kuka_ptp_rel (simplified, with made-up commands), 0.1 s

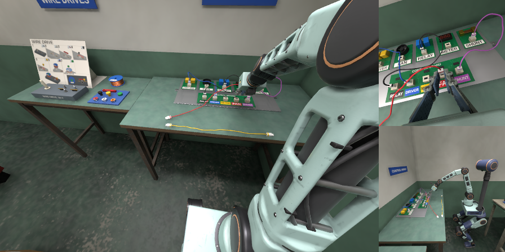R joints 2 12 -4 109 15 17 -19, 644 -37 912, 68 0 -74, 2 -100 1, 15. Torso joints 150. Base. Camera -1 147 1287, 68 11 -73, 16 -99 0

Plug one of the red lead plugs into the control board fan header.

PTP_REL {A1 0.23, A2 0.85, A3 0.32, A4 -0.20, A5 0.29, A6 -0.63, A7 -0.29}
GRIP(0.0)
